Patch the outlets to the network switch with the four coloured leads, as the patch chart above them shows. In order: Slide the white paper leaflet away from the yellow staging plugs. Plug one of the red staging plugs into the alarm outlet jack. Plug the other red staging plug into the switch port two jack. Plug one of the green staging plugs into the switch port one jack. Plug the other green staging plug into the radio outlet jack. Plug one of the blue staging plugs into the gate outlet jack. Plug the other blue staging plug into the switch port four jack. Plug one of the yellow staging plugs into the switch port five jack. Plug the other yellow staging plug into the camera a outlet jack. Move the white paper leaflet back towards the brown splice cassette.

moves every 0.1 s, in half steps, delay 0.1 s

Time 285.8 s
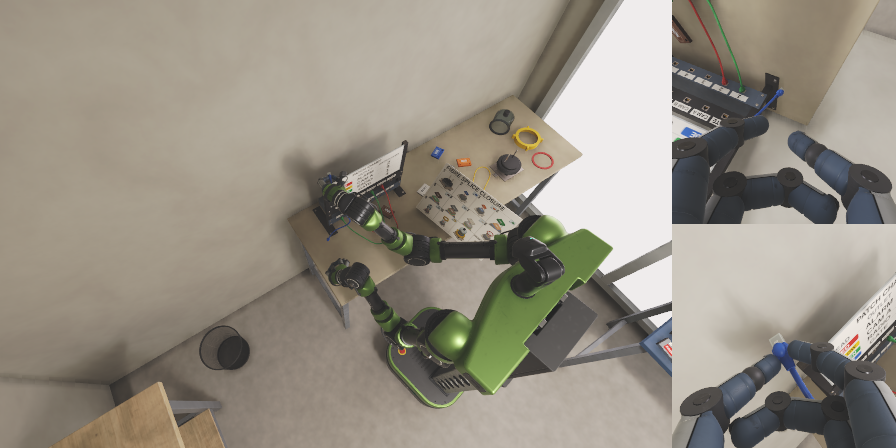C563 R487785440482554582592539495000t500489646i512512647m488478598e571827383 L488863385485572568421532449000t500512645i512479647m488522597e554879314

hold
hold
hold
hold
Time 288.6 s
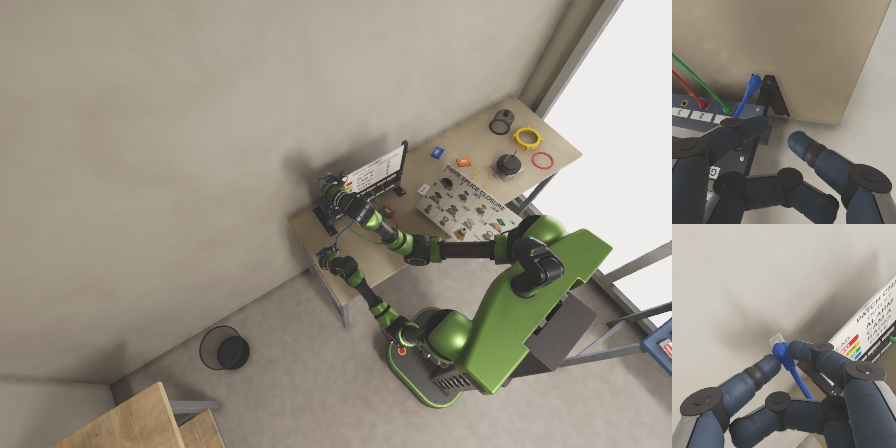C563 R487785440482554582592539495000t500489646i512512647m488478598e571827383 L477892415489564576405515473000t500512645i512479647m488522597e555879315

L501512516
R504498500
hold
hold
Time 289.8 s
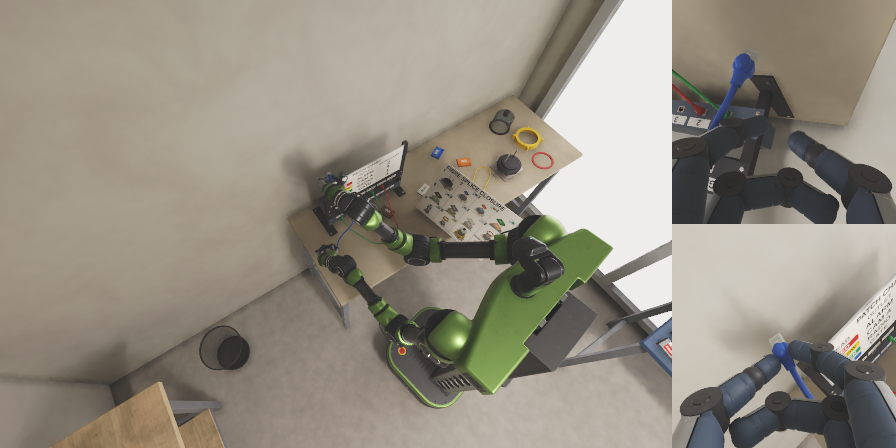C563 R487786440482554582592539495000t500489646i512512647m488478598e571827383 L476895419490563577404513477000t500512645i512479647m488522597e554879317

L537496469495484493500
L550498460492476489500
L555504460488470488500
L551512467486470487500
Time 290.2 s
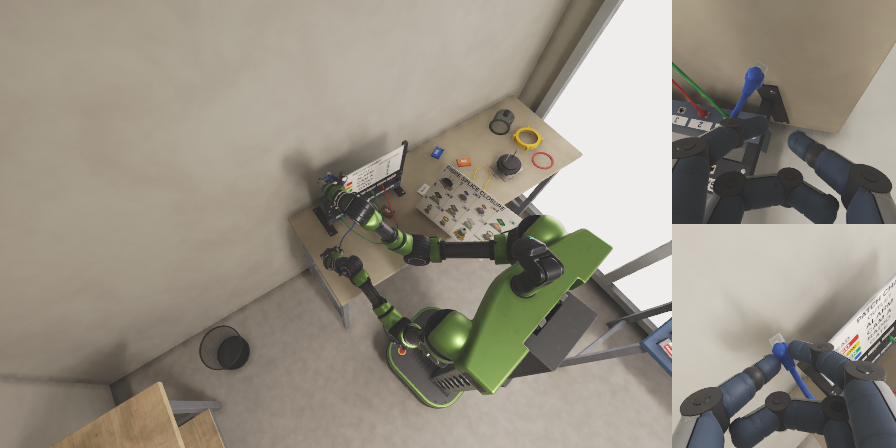C563 R487786440482554582592539495000t500489646i512512647m488478598e571827383 L482896413485566574408517466000t500512645i512479647m488522597e558880314

L536514480487476489500
L521514493490484493500
L511508501494492495500
L505504503
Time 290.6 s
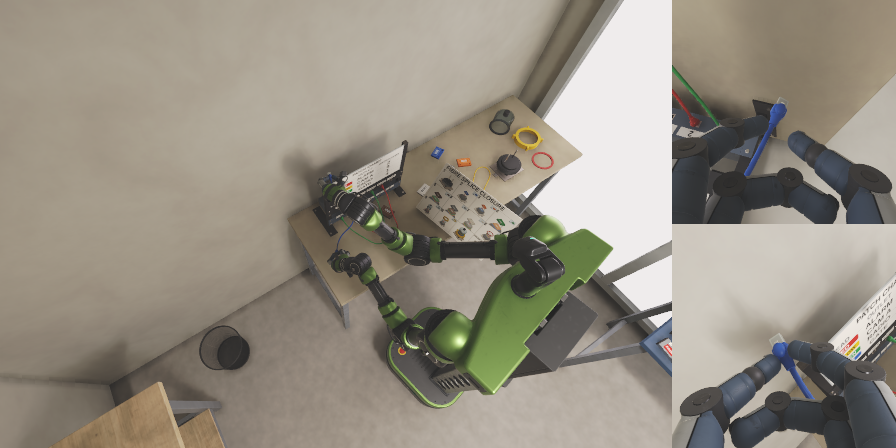C563 R487786440482554582592539495000t500489646i512512647m488478598e571827383 L488898410479572566414519452000t500512645i512479647m488522597e561881313

hold
L503498499
hold
hold
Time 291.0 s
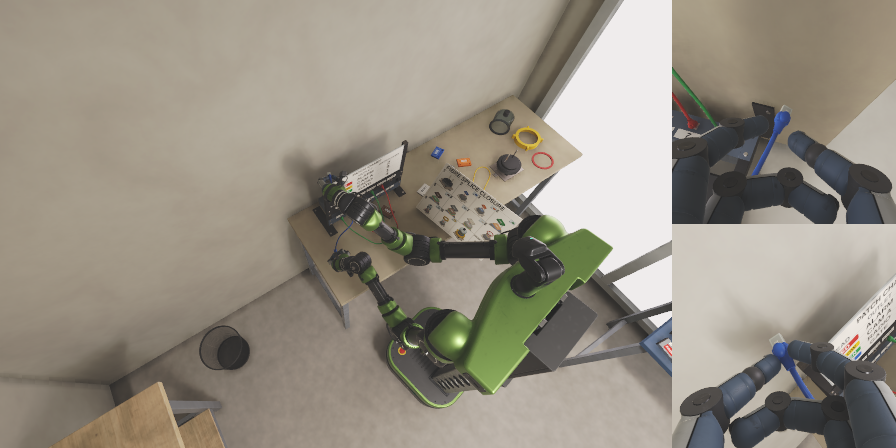C563 R487785440482554582592539495000t500489646i512512647m488478598e571827383 L488899410480573565415520451000t500512645i512479647m488522597e561881314

hold
hold
hold
hold
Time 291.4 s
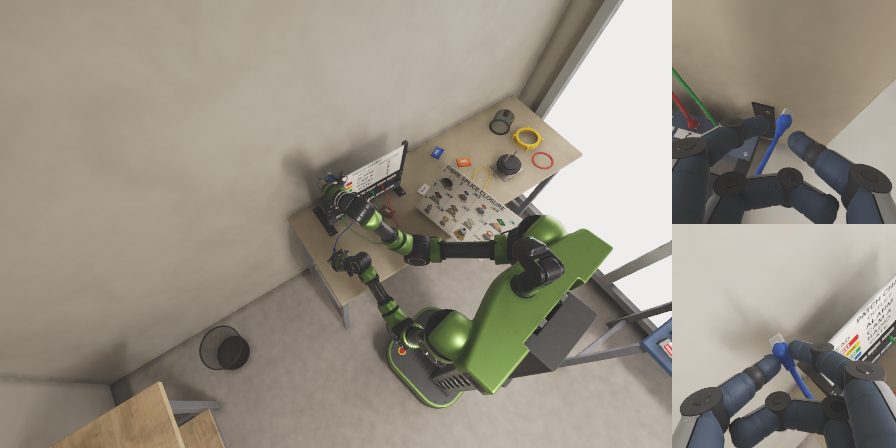C563 R487786440482554582592539495000t500489646i512512647m488478598e571827383 L488899410480573566415520451000t500512645i512479647m488522597e561881314

hold
L500502504
L496508509500502500500
L489514514502504501500
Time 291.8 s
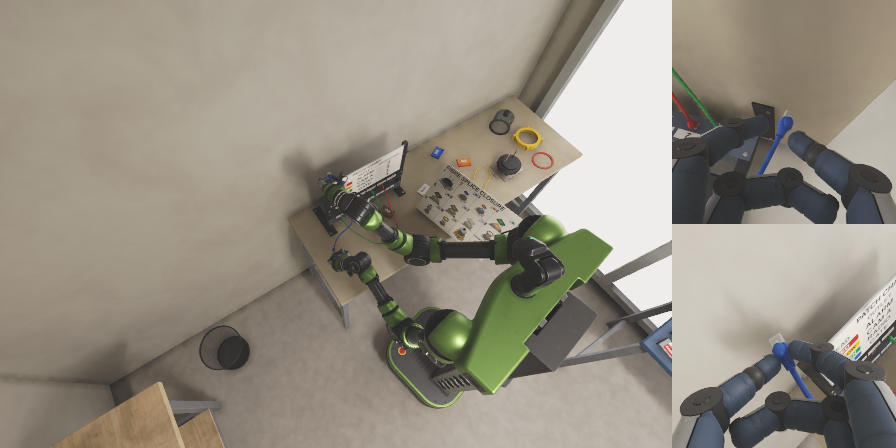C563 R487785440482554582592539495000t500489646i512512647m488478598e571827383 L488899410480573566415520451000t500512645i512479647m488522597e561881314

L483520521501506503500
L484520523
L487516523502504501500
L493512519502502501500
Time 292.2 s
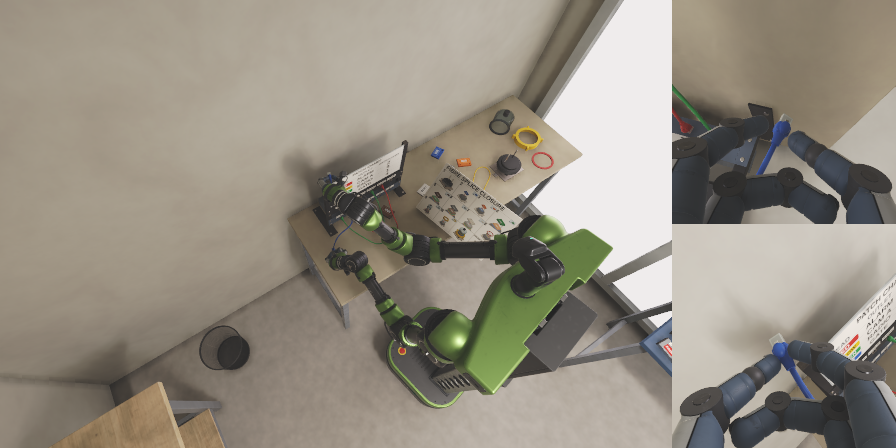C563 R487786440482554582592539495000t500489646i512512647m488478598e571827383 L485903414481572566413519454000t500512645i512479647m488522597e559880316

L496506518
L500504513
L502500510
L502500505
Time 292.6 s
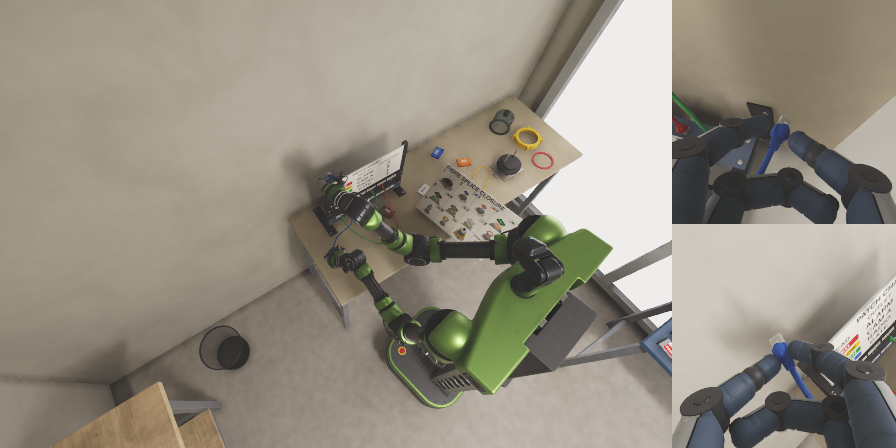C563 R487785440482554582592539495000t500489646i512512647m488478598e571827383 L484904417481572567413520455000t500512645i512479647m488522597e558879318

hold
hold
hold
Li500510500
Li500527488
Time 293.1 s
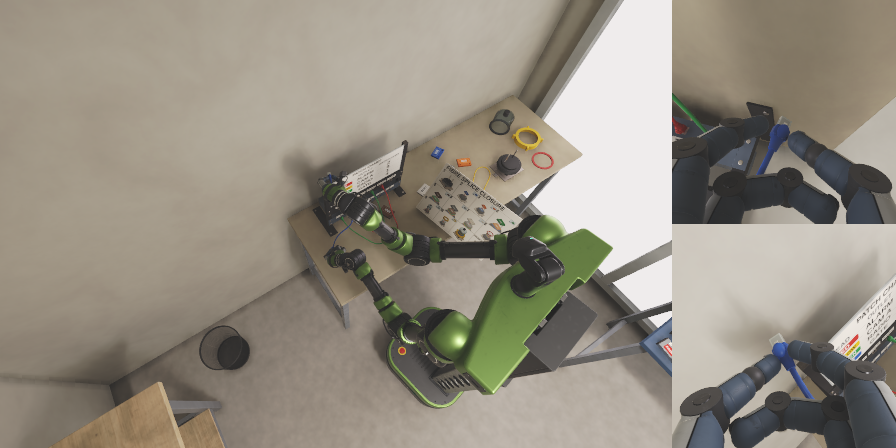C563 R487786440482554582592539495000t500489646i512512647m488478598e571827383 L483904418481572567413520455000t500512645i512479647m488522597e558879318

Li500526488
Li500522487
Li500514488
Li500510489
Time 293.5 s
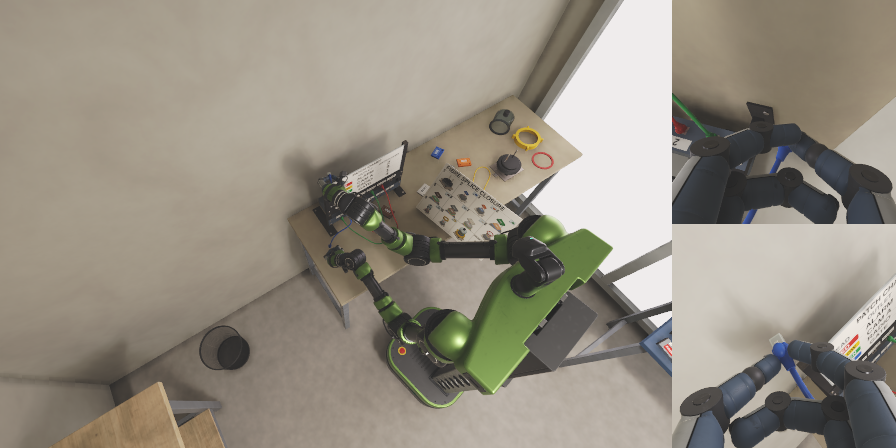C563 R487786440482554582592539495000t500489646i512512647m488478598e571827383 L484904418481572567413520455000t500513645i512505636m488522597e558879318

Li500508490
Lt500499500
hold
hold
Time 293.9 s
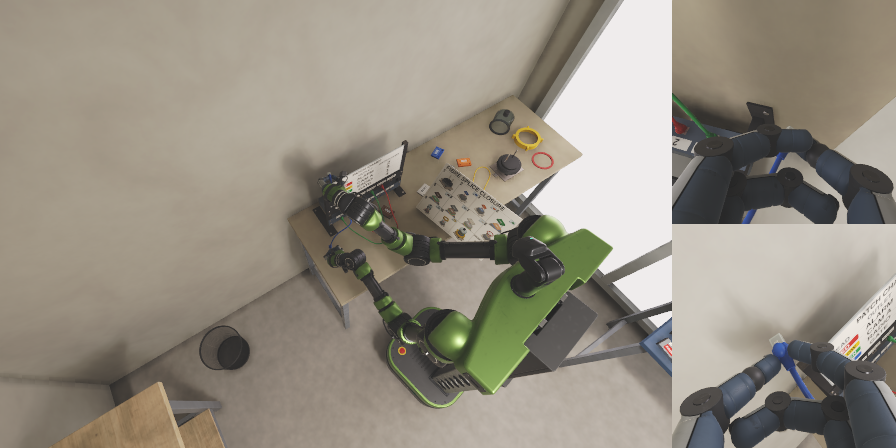C563 R487786440482554582592539495000t500489646i512512647m488478598e571827383 L484904418481572567413520455000t500513646i512511628m488522597e558879318

Lt500491498
hold
hold
hold
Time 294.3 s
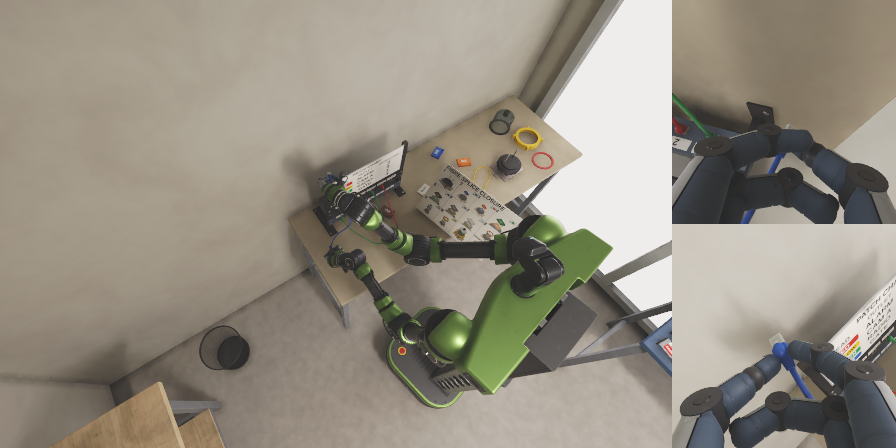C563 R487786440482554582592539495000t500489646i512512647m488478598e571827383 L484904418481572567413520455000t500510645i512511628m488522597e558879318

hold
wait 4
Lt500503500i500491510
Li500476514
Lt500503500i500476514
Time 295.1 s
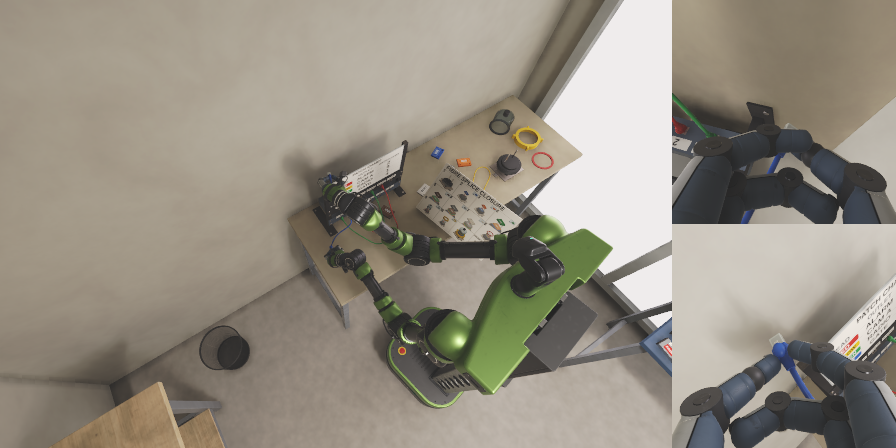C563 R487786440482554582592539495000t500489646i512512647m488478598e571827383 L484904418481572567413520455000t500509645i512510628m488522597e558879318

Li500476512
Li500484507
hold
hold
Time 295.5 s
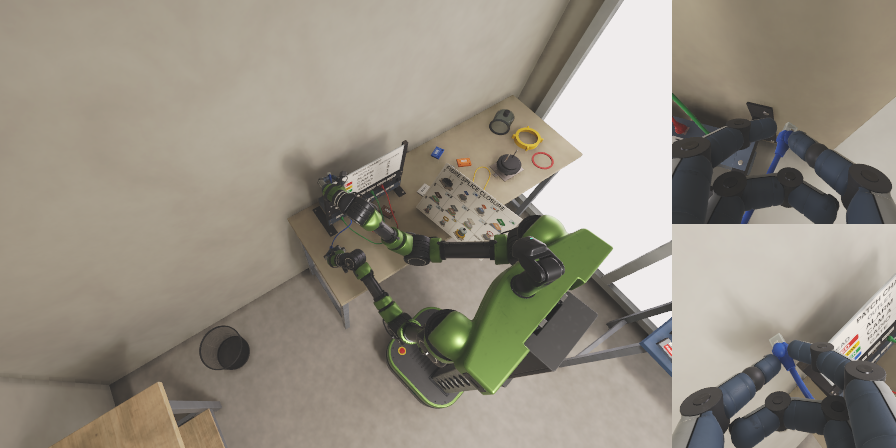C563 R487786440482554582592539495000t500489646i512512647m488478598e571827383 L484904418481572567413520455000t500512645i512484644m488522597e558879318

hold
hold
L501498498501502503500
L497498496501504503500
L492496494503508504500
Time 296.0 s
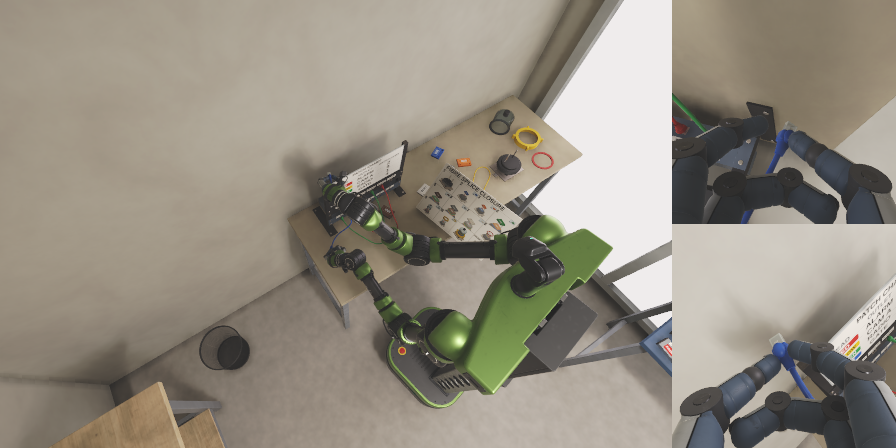C563 R487786440482554582592539495000t500489646i512512647m488478598e571827383 L483904417481571567412519455000t500512645i512479646m488522597e558879318

L487496494505510504500
L487496494504510506500
L491496496505508504500
hold
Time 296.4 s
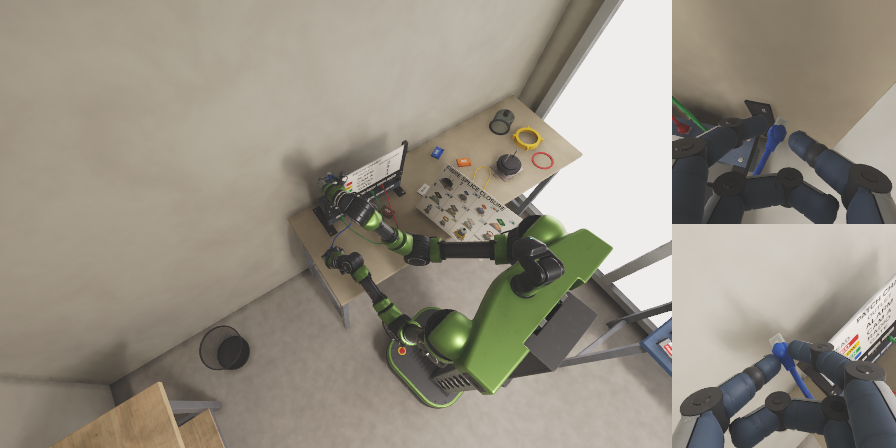C563 R487786440482554582592539495000t500489646i512512647m488478598e571827383 L481904417483570570410518461000t500512645i512479646m488522597e557879317

hold
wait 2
L503498504
L503498508
L503500512499498502500
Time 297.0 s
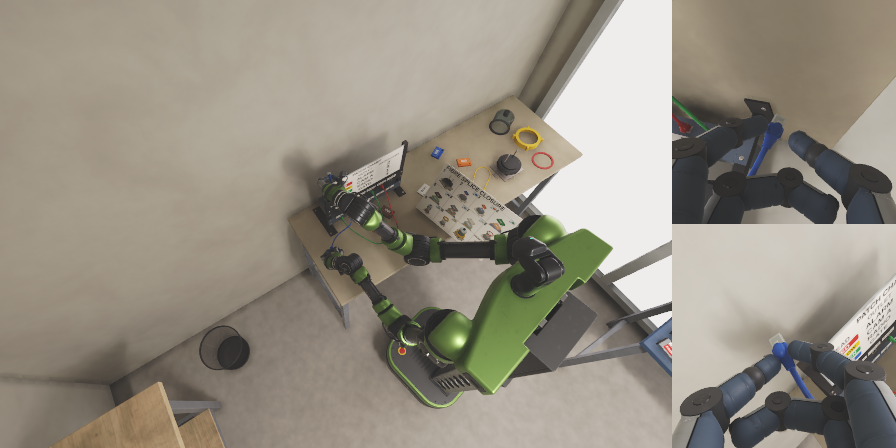C563 R487786440482554582592539495000t500489646i512512647m488478598e571827383 L480904416484569571409518462000t500512645i512479646m488522597e557880316

L504500515
L504500515
L503500512
hold
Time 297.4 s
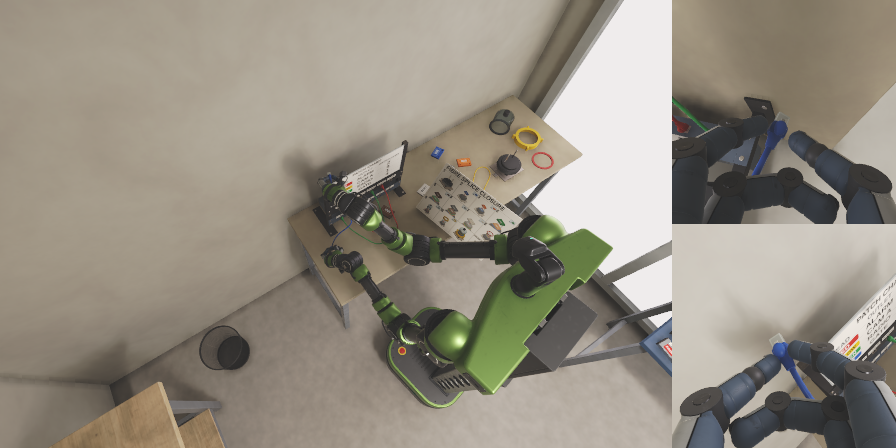C563 R487786440482554582592539495000t500489646i512512647m488478598e571827383 L481904419483569570409517461000t500512645i512479646m488522597e557879318

L503498504
hold
hold
Li500520496
Li500526488
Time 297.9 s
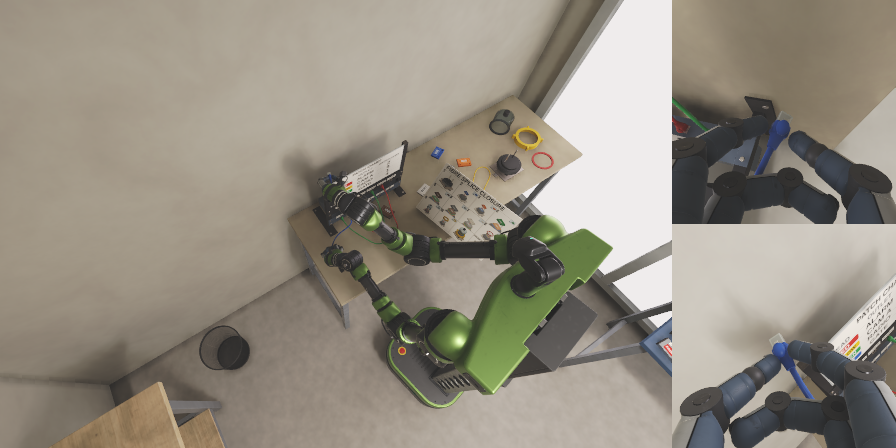C563 R487786440482554582592539495000t500489646i512512647m488478598e571827383 L481904420483569570409517461000t500512645i512479646m488522597e556879319

Li500526487
Li500525485
Lt500492498i500523484
Lt500486496i500523484
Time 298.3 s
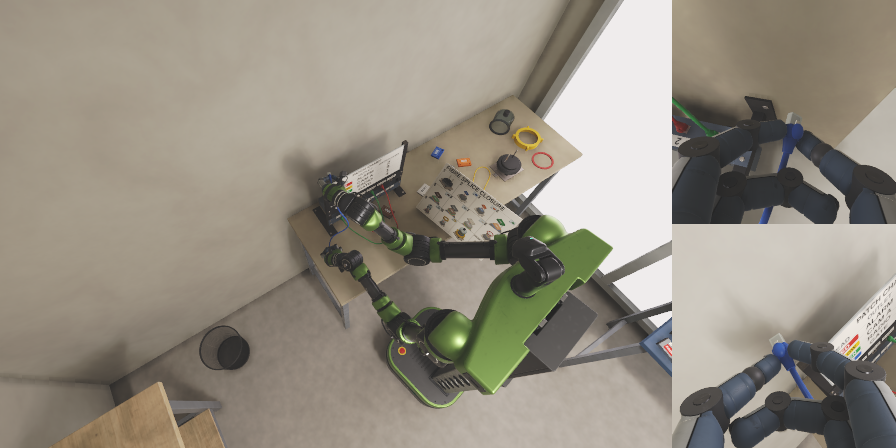C563 R487786440482554582592539495000t500489646i512512647m488478598e571827383 L481904420483569570409517461000t500518647i512495641m488522597e556879319

Lt500479492i500523483
Lt500472489i500521483
Lt500467484
hold
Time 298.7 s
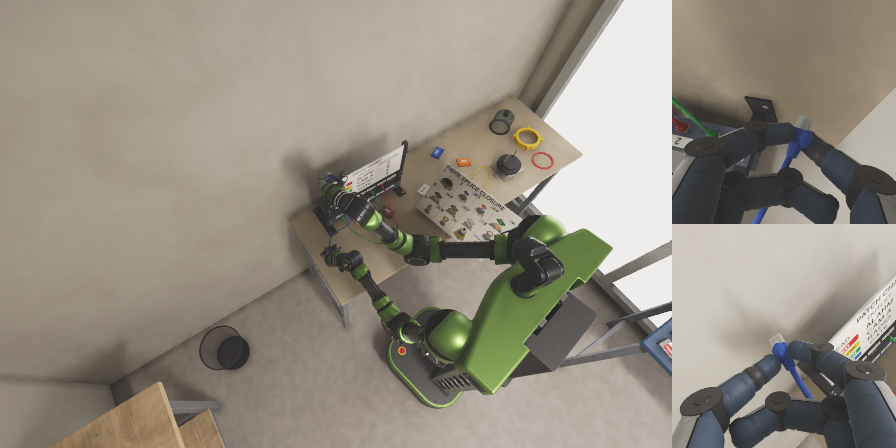C563 R487786440482554582592539495000t500489646i512512647m488478598e571827383 L481904420483569570409517461000t500519648i512500637m488522597e556879319

hold
Lt500484495
Lt500478492
hold
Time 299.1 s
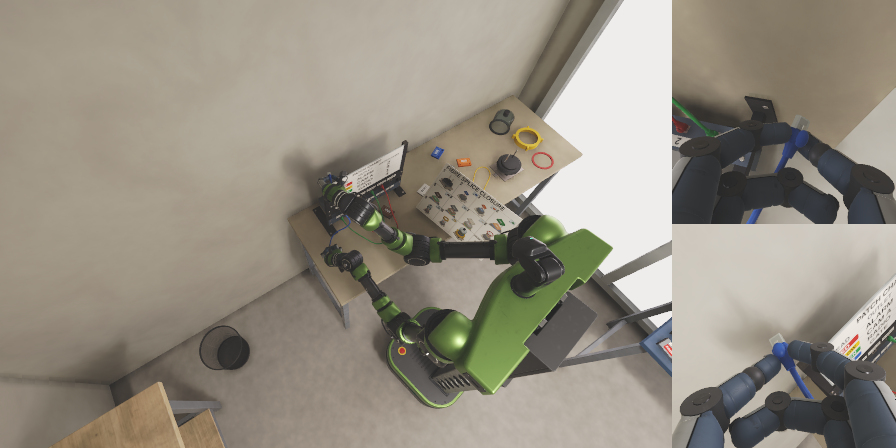C563 R487786440482554582592539495000t500489646i512512647m488478598e571827383 L481904420483569570409517461000t500516647i512497637m488522597e556879319

hold
Li500523484
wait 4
Lt500492495i500484505
Lt500489492i500479506
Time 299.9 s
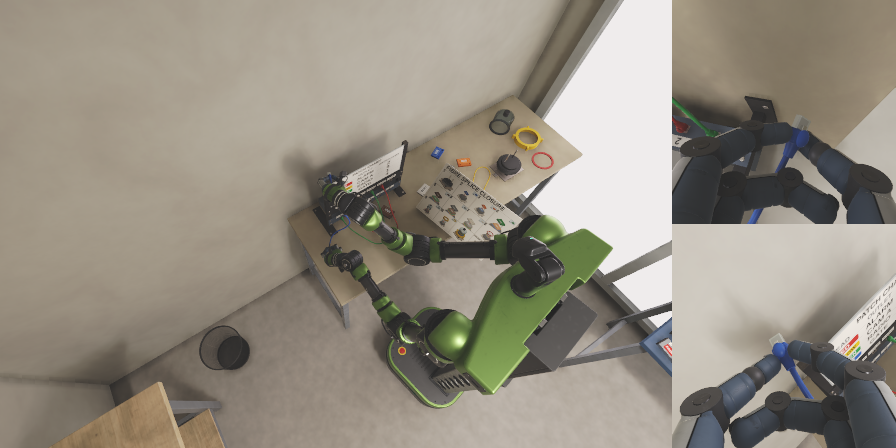C563 R487786440482554582592539495000t500489646i512512647m488478598e571827383 L481904420483569570409517461000t500517648i512498637m488522597e556879319

Lt500486490i500478506
Lt500488491i500477503
Lt500495497i500478501
Lt500505504i500496500
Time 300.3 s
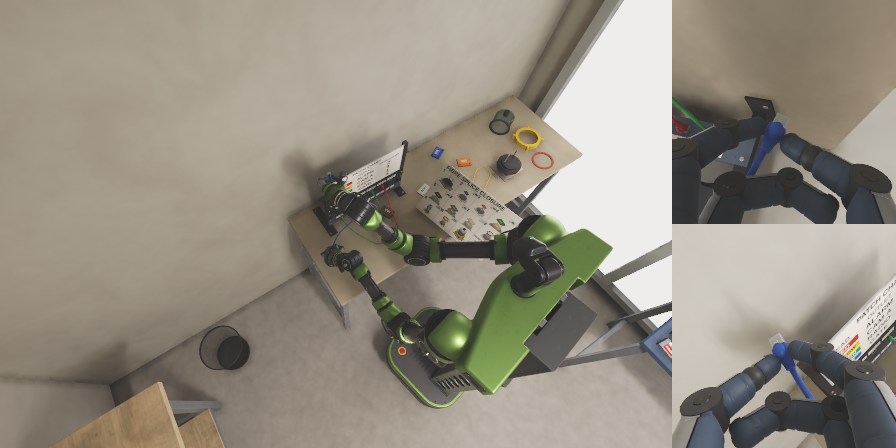C563 R487786440482554582592539495000t500489646i512512647m488478598e571827383 L481904420483569570409517461000t500504639i512475643m488522597e556879319

Lt500509507i500508501
Lt500509506i500514502
Lt500505504i500511502
hold
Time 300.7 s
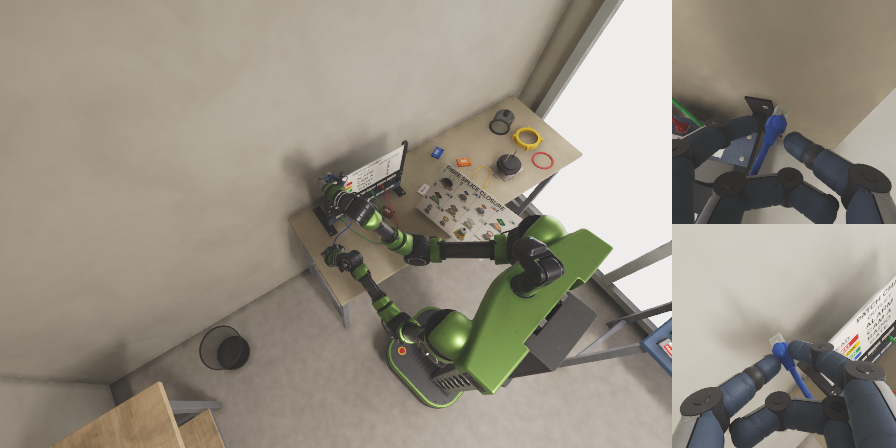C563 R487786440482554582592539495000t500489646i512512647m488478598e571827383 L481904420483569570409517461000t500510644i512472645m488522597e556879319

Lt500501501i500503501
hold
hold
hold
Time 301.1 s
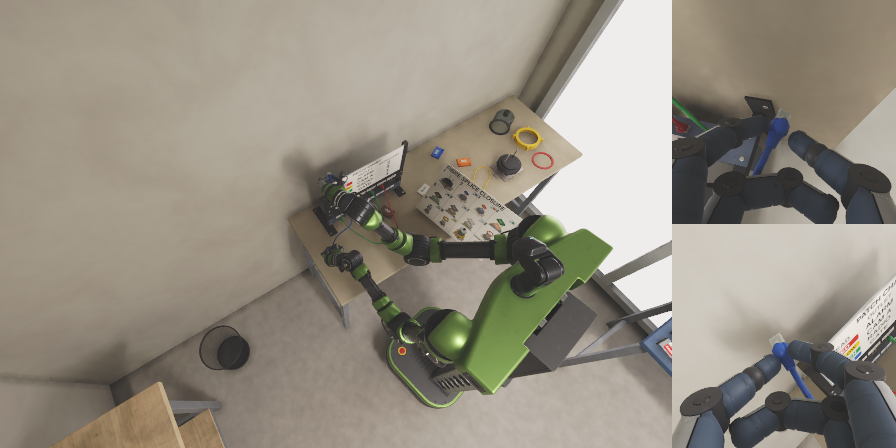C563 R487786440482554582592539495000t500489646i512512647m488478598e571827383 L481904420483569570409517461000t500512646i512478646m488522597e556879319

hold
hold
L505496498498498499500
L509494495499496497500
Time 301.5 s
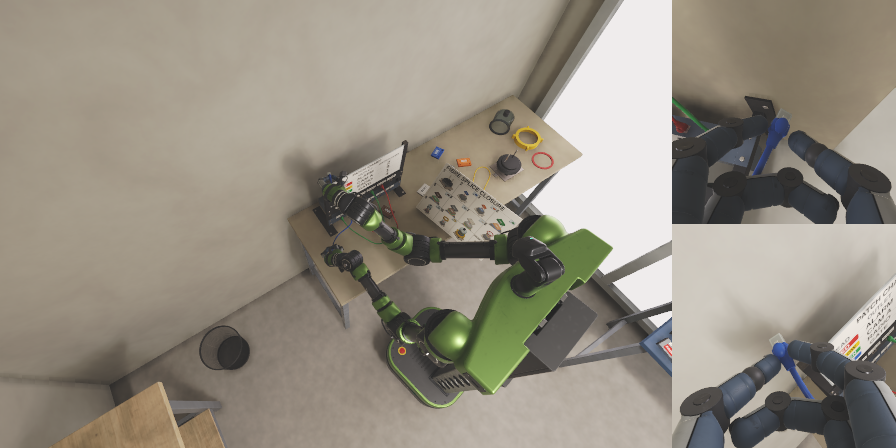C563 R487786440482554582592539495000t500489646i512512647m488478598e571827383 L481904420483569570409517461000t500512646i512478646m488522597e556879319

L512492494499494497500
L512494494498494499500
L511496496
hold
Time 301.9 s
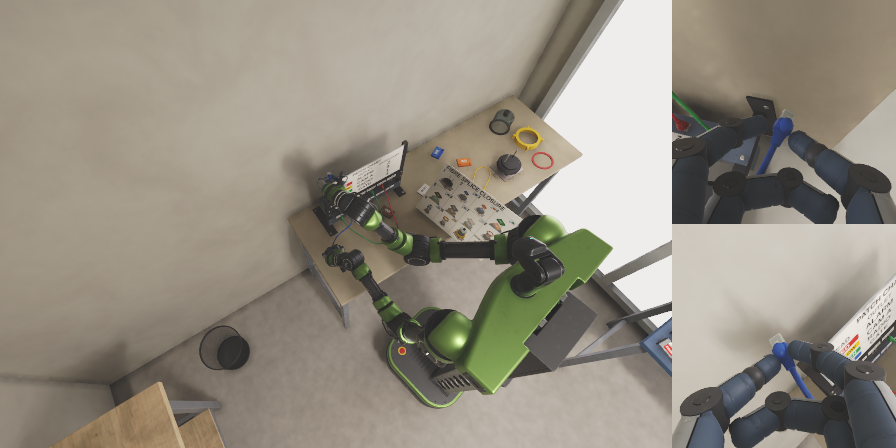C563 R487786440482554582592539495000t500489646i512512647m488478598e571827383 L482903419482570569411518459000t500512646i512478646m488522597e557879318

hold
hold
Lt500497500i500509500
Li500510500
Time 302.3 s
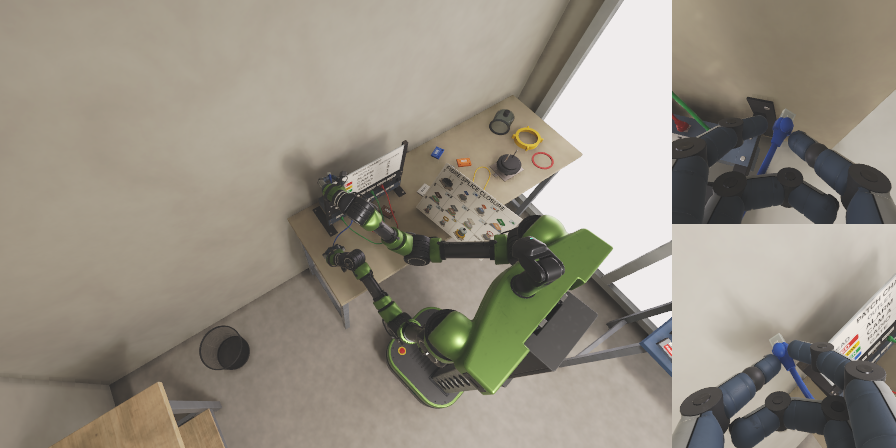C563 R487786440482554582592539495000t500489646i512512647m488478598e571827383 L482903419481570569411517458000t500512646i512478646m488522597e557879318

Li500509500
Lt500498500i500507500
Lt500497499i500510499
Lt500495498i500512497
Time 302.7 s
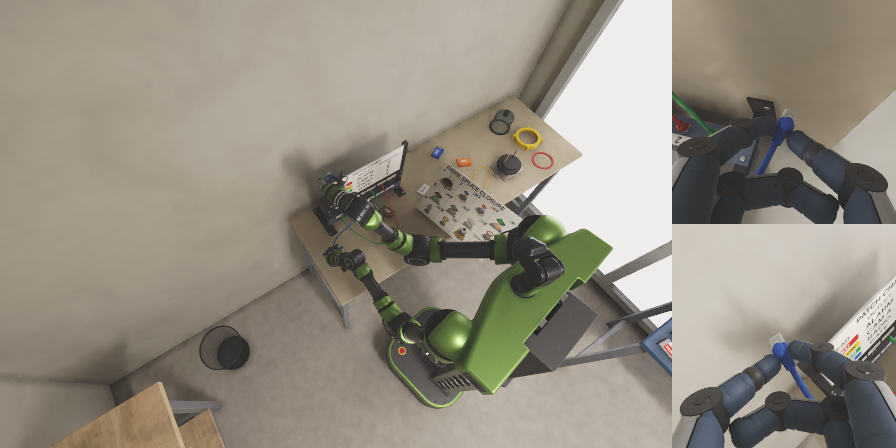C563 R487786440482554582592539495000t500489646i512512647m488478598e571827383 L482903419481570569411517458000t500511646i512485648m488522597e557879318

Lt500493497i500514495
Lt500491496i500515493
Lt500490495i500516491
Lt500488495
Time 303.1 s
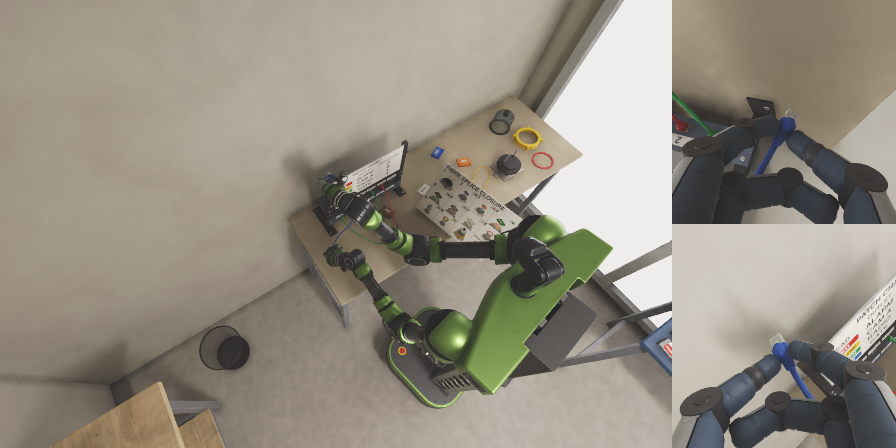C563 R487786440482554582592539495000t500489646i512512647m488478598e571827383 L482903419481570569411517458000t500511646i512487648m488522597e557879318

hold
hold
Lt500494498i500509498
Lt500490496i500520490
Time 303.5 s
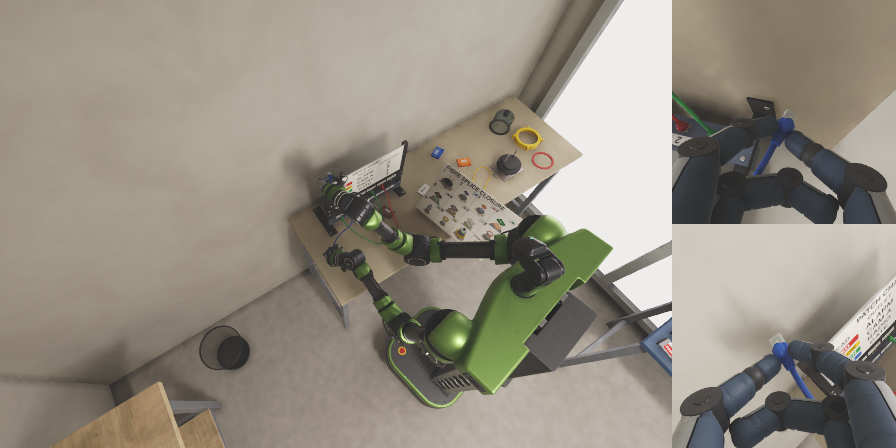C563 R487786440482554582592539495000t500489646i512512647m488478598e571827383 L482903419481570569411517458000t500509645i512486647m488522597e557879318

Lt500486493
Lt500482491i500519489
Lt500478488
Lt500476486
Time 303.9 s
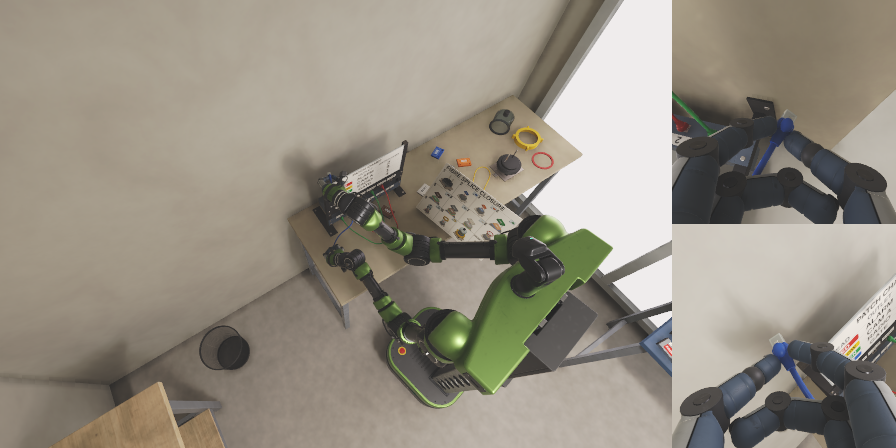C563 R487786440482554582592539495000t500489646i512512647m488478598e571827383 L482903419481570569411517458000t500508644i512485646m488522597e557879318

Lt500475485
hold
hold
hold
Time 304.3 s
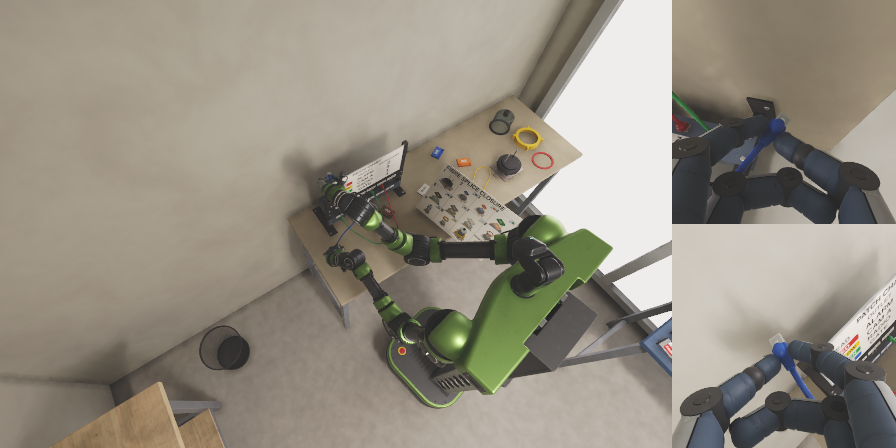C563 R487786440482554582592539495000t500489646i512512647m488478598e571827383 L482903419481570569411517458000t500500641i512479647m488521598e557879318

Lt500504502i500517494
Lt500519506i500501500
Lt500530507
Lt500532505i500497501
Lt500510502
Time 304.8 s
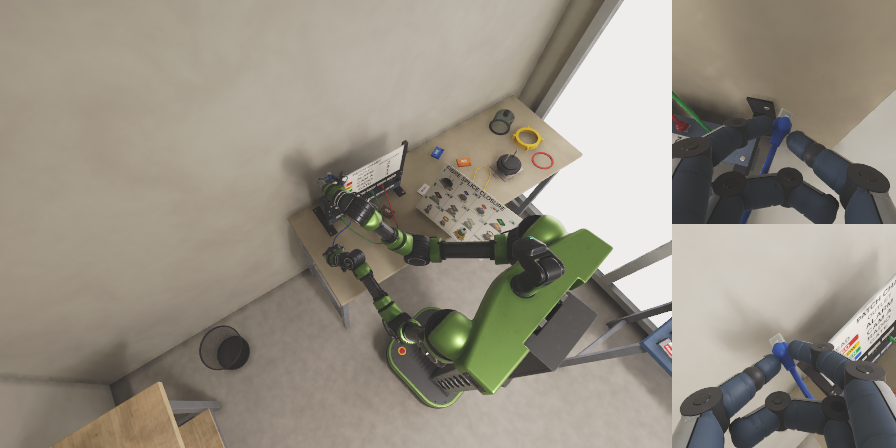C563 R487786440482554582592539495000t500489646i512512647m488478598e571827383 L482903419481570569411517458000t500516647i512481647m488522597e557879318

Lt500490498
Lt500482497
Lt500486497
Lt500492498
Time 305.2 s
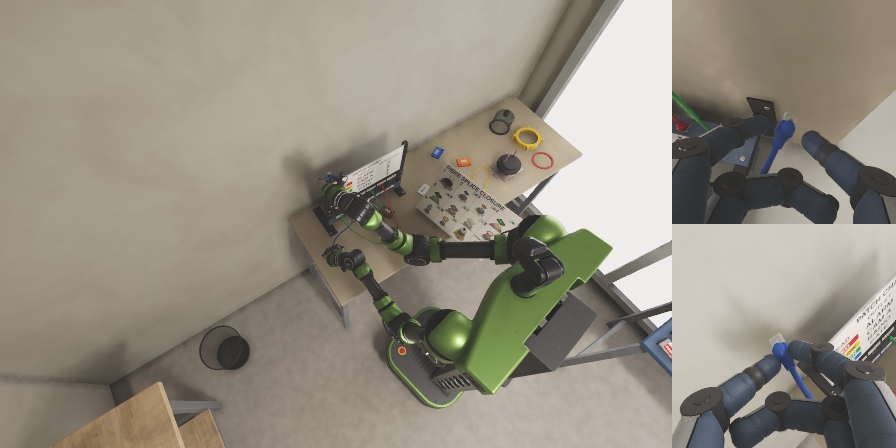C563 R487786440482554582592539495000t500489646i512512647m488478598e571827383 L482903419481570569411517458003t500520647i512479647m488522597e557879318

hold
hold
hold
Lt500496500i500505499
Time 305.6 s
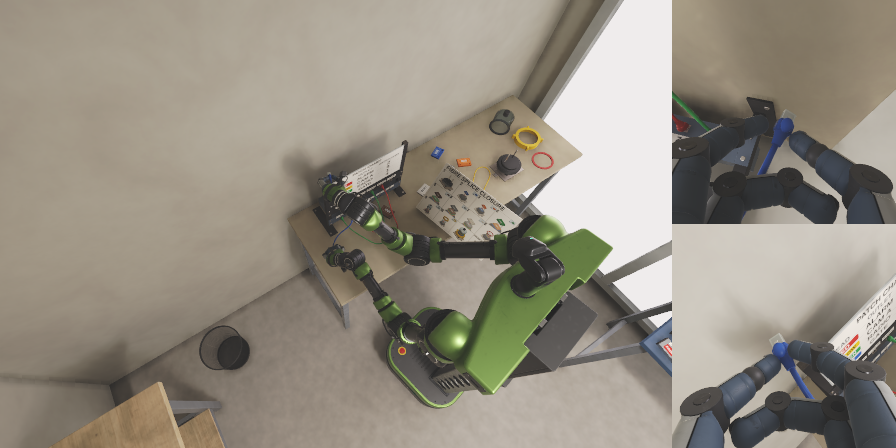C563 R487786440482554582592539495000t500489646i512512647m488478598e571827383 L482903419481570569411517458000t500513645i512479647m488522597e557879318

Li500510499
Lt500497500
hold
Lt500498500i500509499
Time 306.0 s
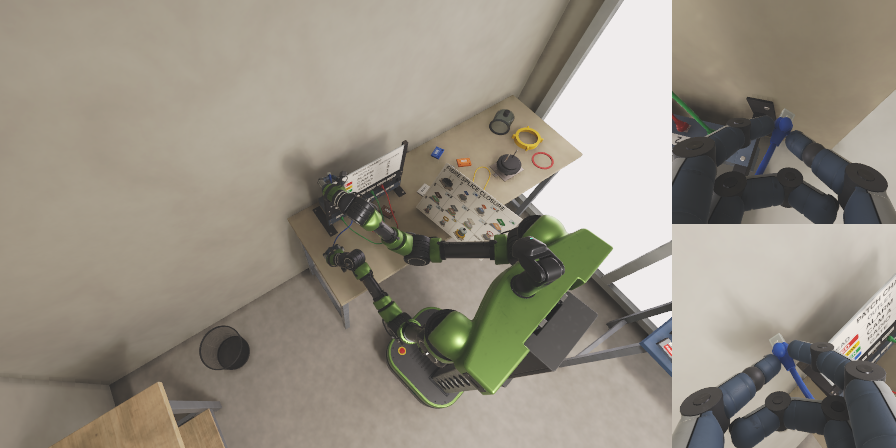C563 R487786440482554582592539495000t500489646i512512647m488478598e571827383 L482903419481570569411517458000t500510646i512484647m488522597e557879318

Lt500497499i500513497
Lt500495498i500515496
Lt500493497i500516494
Lt500490496i500516493
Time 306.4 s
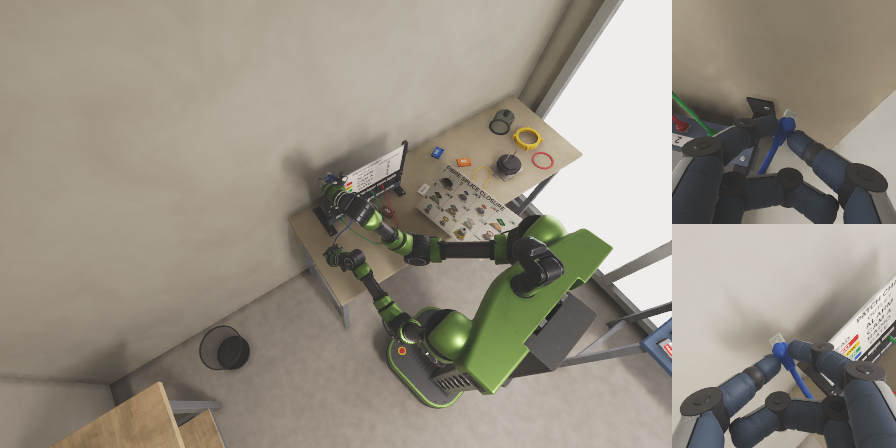C563 R487786440482554582592539495000t500489646i512512647m488478598e571827383 L482903419481570569411517458000t500512647i512488648m488522597e557879318

Lt500488495i500516491
hold
hold
hold
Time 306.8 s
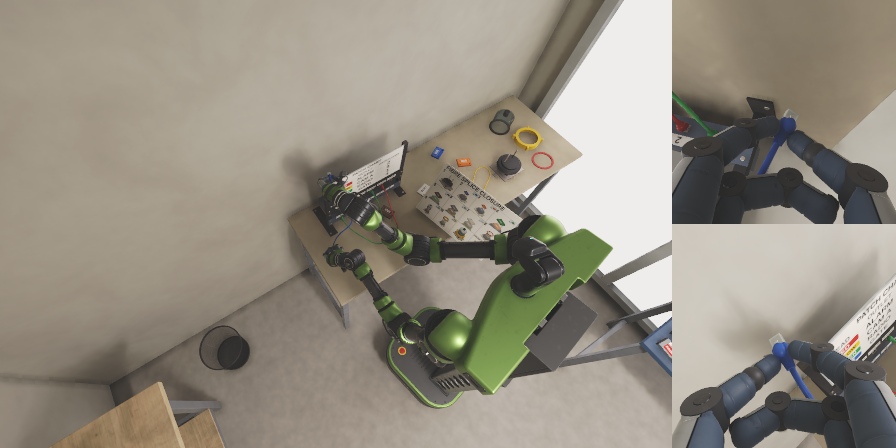C563 R487786440482554582592539495000t500489646i512512647m488478598e571827383 L482903419481570569411517458000t500511646i512488647m488522597e557879318

Lt500498499i500510496
Lt500496499i500518490
Lt500495498
Lt500491497
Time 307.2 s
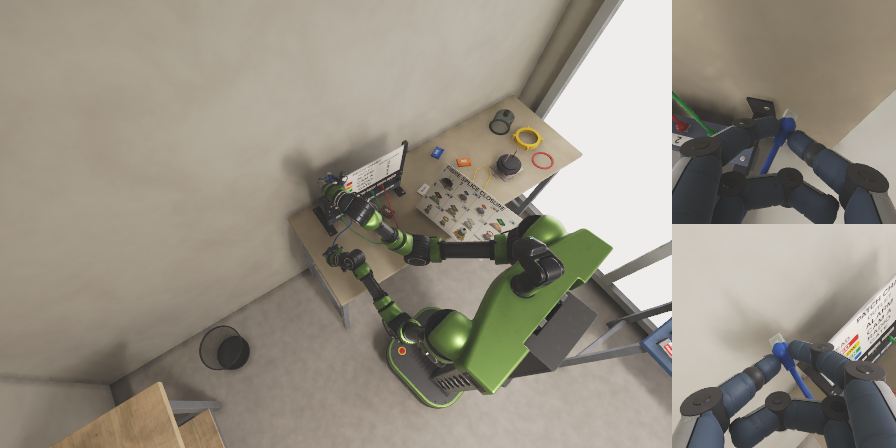C563 R487786440482554582592539495000t500489646i512512647m488478598e571827383 L482903419481570569411517458000t500512646i512488646m488522597e557879318

Lt500487495i500516491
Lt500483493
Lt500480491
hold
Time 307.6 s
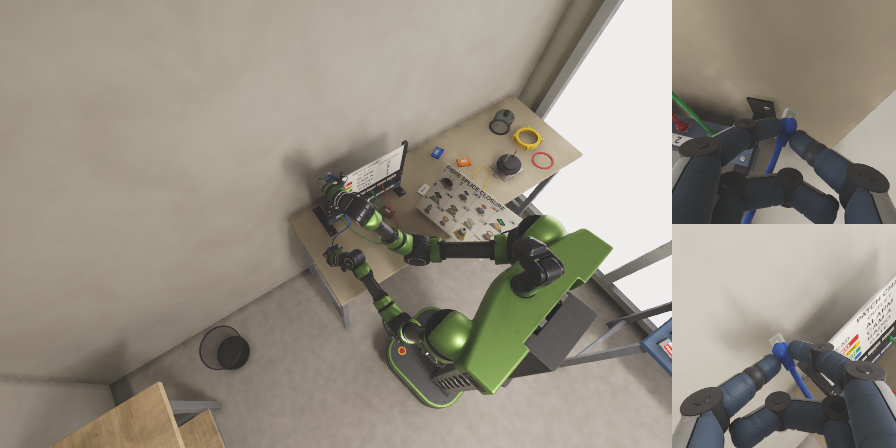C563 R487786440482554582592539495000t500489646i512512647m488478598e571827383 L482903419481570569411517458000t500512647i512489645m488522597e557879318

hold
hold
hold
Lt500496498
